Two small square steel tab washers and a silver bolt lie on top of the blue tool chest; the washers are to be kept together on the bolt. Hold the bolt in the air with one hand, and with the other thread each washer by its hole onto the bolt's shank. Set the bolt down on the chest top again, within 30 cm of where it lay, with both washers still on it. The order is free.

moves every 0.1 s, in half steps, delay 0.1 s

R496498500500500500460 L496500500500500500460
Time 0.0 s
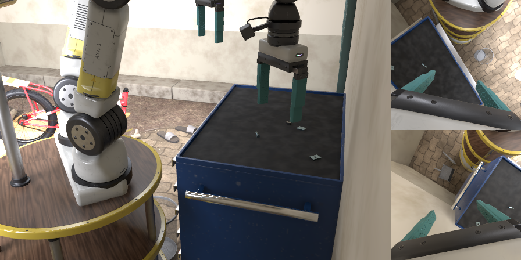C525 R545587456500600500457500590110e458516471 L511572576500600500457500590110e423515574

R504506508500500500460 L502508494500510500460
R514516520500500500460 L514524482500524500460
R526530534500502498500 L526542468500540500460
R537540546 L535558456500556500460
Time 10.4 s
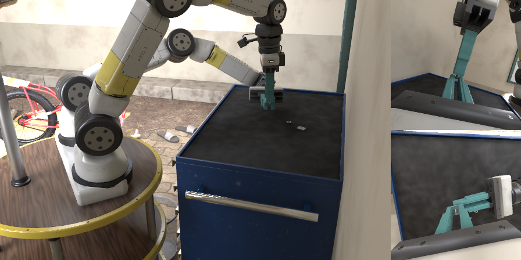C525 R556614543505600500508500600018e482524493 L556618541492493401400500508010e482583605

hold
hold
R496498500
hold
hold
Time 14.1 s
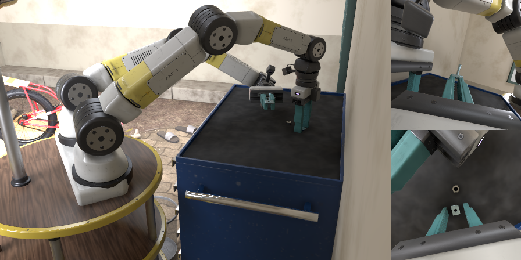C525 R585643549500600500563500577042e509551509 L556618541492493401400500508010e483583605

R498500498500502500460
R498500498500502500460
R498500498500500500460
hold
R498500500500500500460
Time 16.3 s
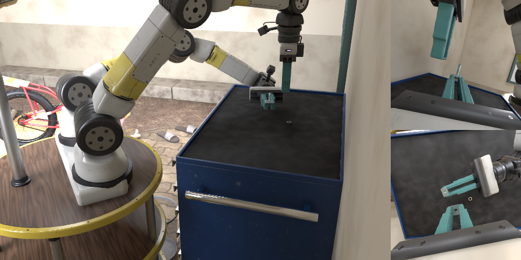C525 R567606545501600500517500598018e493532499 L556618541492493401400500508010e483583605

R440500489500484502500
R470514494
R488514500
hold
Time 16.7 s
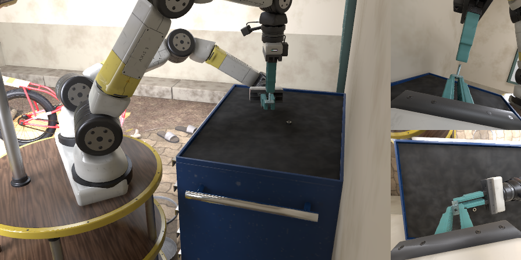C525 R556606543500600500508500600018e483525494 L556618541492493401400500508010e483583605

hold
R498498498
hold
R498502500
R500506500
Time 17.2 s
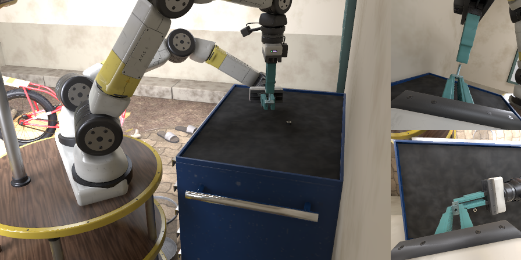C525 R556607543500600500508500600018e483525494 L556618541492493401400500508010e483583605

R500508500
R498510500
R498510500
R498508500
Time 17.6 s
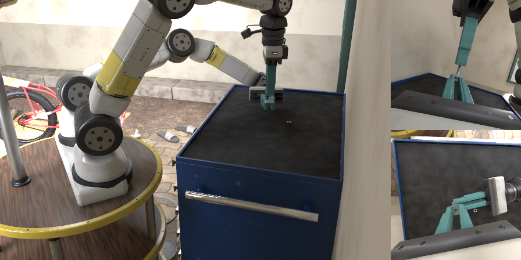C525 R556609543500600500508500600018e483525494 L556618541492493401400500508010e483583605

R498508498
R498508498
R498508500
R498508500
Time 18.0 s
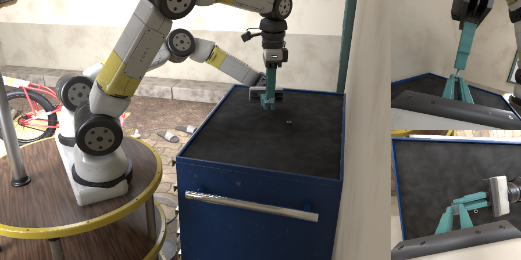C525 R556611543500600500508500600018e484525494 L556618541492493401400500508010e483583605

R498508500
R498508500
R498508500
R498508498
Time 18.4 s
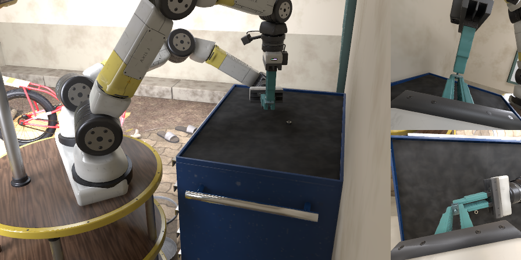C525 R556613543500600500508500600018e484526494 L556618541492493401400500508010e483583605

hold
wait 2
R496498500500500500516
hold
hold
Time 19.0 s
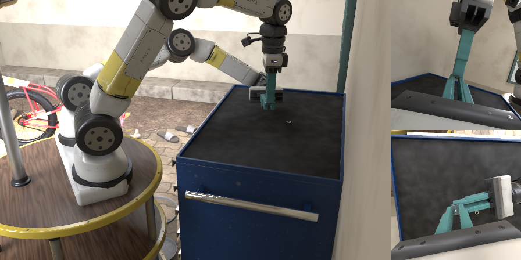C525 R556614543500600500508500600018e485526494 L556618541492493401400500508010e483583605

hold
hold
hold
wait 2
R498476500
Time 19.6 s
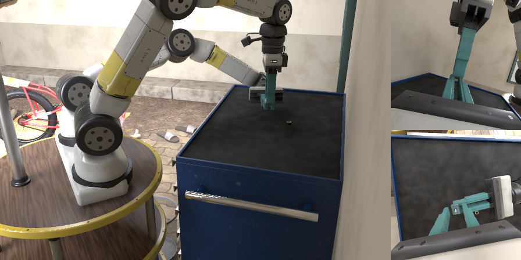C525 R556614543500600500508500600034e485526494 L556618541492493401400500508010e483583605

R500454494
R508446470
R517454440 L496498500502500500500
R525464418e504502468 L494504498512500500500
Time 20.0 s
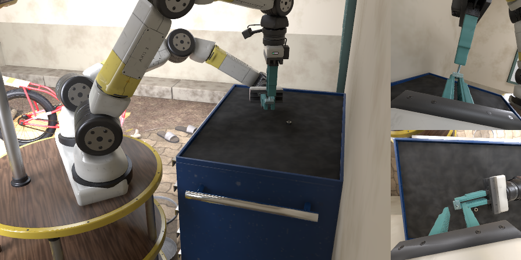C525 R557606540500600500508500600034e483525493 L556618541492493401400500508010e483583605

R529476410 L492512496526500498500
R529482408 L492518494542500495500
R529482410 L492524496552500495500
R527480410 L492528500556500495500
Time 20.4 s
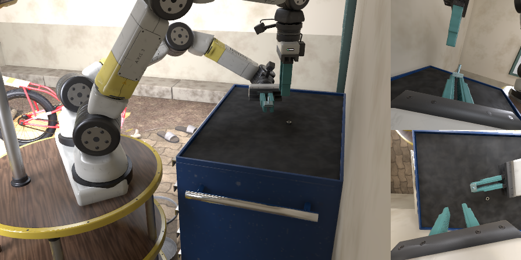C525 R564601521500600500508500600034e482524486 L555621541492511401400500508010e481575603

R525482416 L492530504558500495500
R519488436 L492528504558500495500
R511492458 L494528506558500495500
R504494480 L496528508558500495500
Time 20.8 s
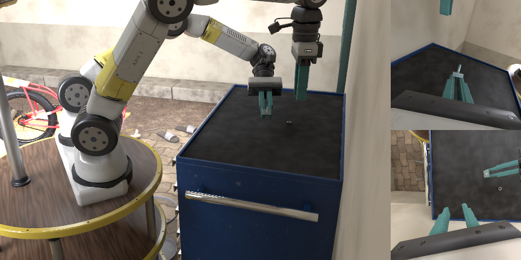C525 R570597503500600500508500600034e484526481 L554628541493552415400500508010e477559593

L496526510558500495500
L496526512558500495500
L496524512556500495500
L496522512556500495500
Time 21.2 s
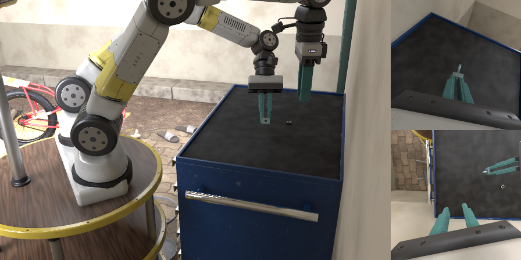C525 R571597501500600500508500600034e484526481 L554634543496583444400500508010e474547577

L496522512554500495500
L498522510540500497500
L498524506522500500500
L496518504510500500500
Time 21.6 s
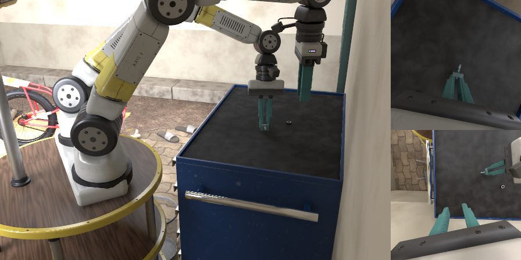C525 R570597501500600500508500600034e484526481 L554639545498598478400500508010e472543562

L496506502
L496500500
L496502500
L496502502
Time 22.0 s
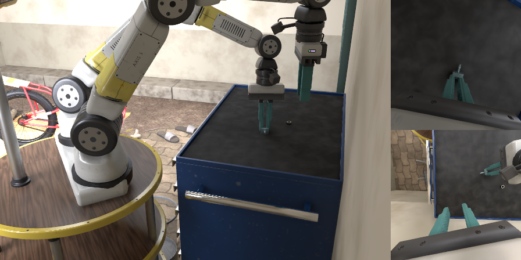C525 R570597501500600500508500600034e484526481 L554642546498599483400500508010e472543560

L498500504
L498500506502500500500
L498500506
hold
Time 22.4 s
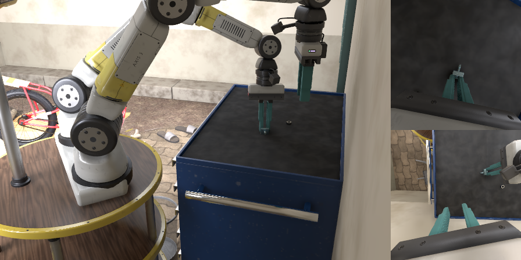C525 R571597501500600500508500600034e484526481 L554642546498599483400500508010e472543560

hold
L496500502
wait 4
R496498502
hold
hold
hold
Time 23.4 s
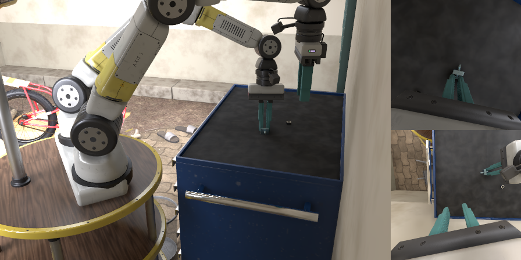C525 R570597501500600500508500600034e484526481 L554642547498599484400500508010e472543560

L498500502500500500518
hold
hold
hold
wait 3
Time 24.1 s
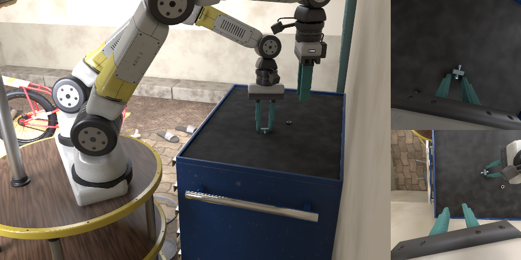C525 R570597501500600500508500600034e484526481 L554642547498599484400500508028e472544560

hold
L498474506500500498522
L498446516
L498422528500500500500
L500416536
L500428534
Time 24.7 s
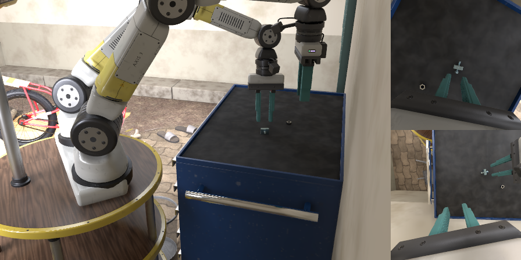C525 R570597501500600500508500600034e484526481 L554632550499599484400500508028e470541561

L498452526
L498476512
L498492504
L496498500
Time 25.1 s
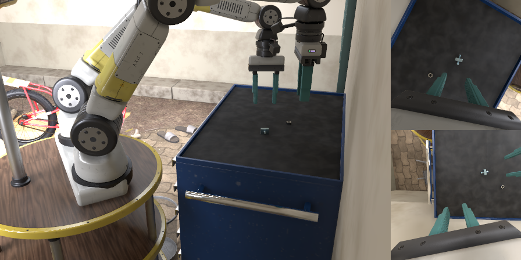C525 R570597501500600500508500600034e484526481 L555621556499599484400500508050e468539564

hold
hold
hold
hold
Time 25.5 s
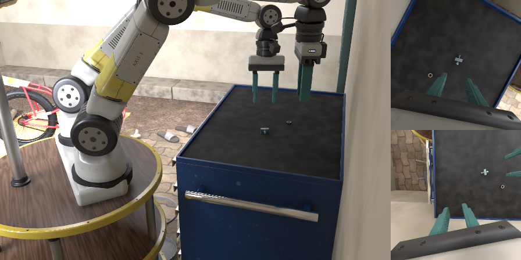C525 R570597501500600500508500600034e484526481 L555621556499599484400500508050e468539564

hold
hold
hold
hold
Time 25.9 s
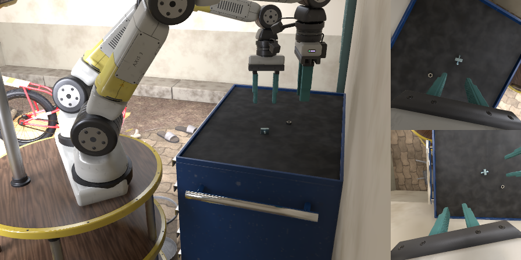C525 R570597501500600500508500600034e484526481 L555621556498599484400500508050e468539564

done
